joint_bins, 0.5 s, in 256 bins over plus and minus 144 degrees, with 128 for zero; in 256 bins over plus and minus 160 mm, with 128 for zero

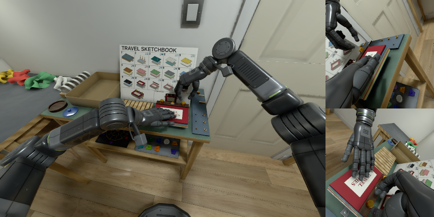R joints 97 24 -62 67 106 -86 -49, 590 -68 913, -1 4 -100, -4 100 4, 26, tips 15 27 124, 23 67 125, 6 67 125, -10 40 66, -21 39 60. L joints 70 40 -55 128 57 -76 28, 453 55 832, 9 -8 -99, -67 73 -12, 30, tips 56 -104 75, 27 -143 96, 5 -153 102, -18 -145 98, -40 -123 85. Torso joints 154. Base. Head 4 33. Camera 187 6 1233, 71 6 -70, 7 -100 -1

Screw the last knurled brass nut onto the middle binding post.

128 133 128 124 123 132 135 67 128 128 128 128 128 128 128 128 128 128 128 128 128 128 128 128 128 128 128 128 128 128 39 128 128 128 128 128 128 128 127 128 128 128 128 128 128 128 128 128 128 128 128 128
